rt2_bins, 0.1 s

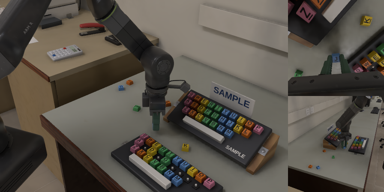R 397 -388 36, 0 0 -100, -93 -38 0, 20. Base. Camera -381 -640 654, 79 30 -53, 35 -94 0

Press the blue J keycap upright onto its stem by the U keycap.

0 118 121 135 128 128 138 254 128 128 128
